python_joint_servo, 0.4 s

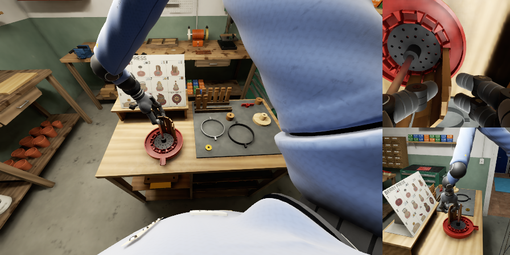R joints 127 -9 -132 104 -60 30 -164, 654 65 1018, 1 -37 -93, 100 -9 4, 23, tips 0 -23 177, 15 22 178, -15 22 178. Torso joints 727. Base. Head -10 50. Camera 133 -15 1539, 63 -12 -77, -18 -98 0
arm.servo_j([2.211, -0.163, -2.301, 1.820, -1.040, 0.532, -2.859])
arm.gripper.move(0.023)
arm.move_thumb(0.000, -0.023, 0.177)
arm.move_index(0.015, 0.022, 0.178)
arm.move_middle(-0.015, 0.022, 0.178)
torso.move(0.727)
base.move(0.000, 0.000, 0.000)
head.move(-0.182, 0.870)

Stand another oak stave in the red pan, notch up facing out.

arm.servo_j([2.263, -0.107, -2.267, 1.780, -1.111, 0.674, -2.763])
arm.move_index(0.015, 0.023, 0.178)
